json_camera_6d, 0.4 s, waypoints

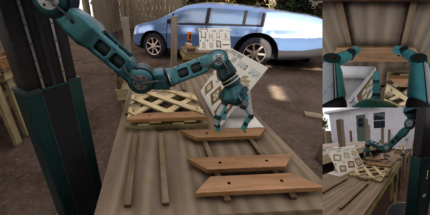R 254 60 755, 1 89 45, -89 -20 42, 88, tips 0 -52 152, 46 26 153, -45 26 153. Base. Camera 1321, -1 -90 -45
{"arm": {"position": [0.254, 0.060, 0.755], "rotation": [-0.460, 0.401, -0.792, -0.888, -0.195, 0.416], "gripper": 0.088, "thumb": [0.000, -0.052, 0.152], "index": [0.046, 0.026, 0.153], "middle": [-0.045, 0.026, 0.153]}, "base": [0.000, 0.000, 0.000]}

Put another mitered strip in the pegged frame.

{"arm": {"position": [0.254, 0.095, 0.772], "rotation": [-0.460, 0.401, -0.792, -0.888, -0.195, 0.417], "gripper": 0.088, "thumb": [0.000, -0.051, 0.152], "index": [0.044, 0.026, 0.153], "middle": [-0.044, 0.025, 0.153]}, "base": [0.000, 0.000, 0.000]}
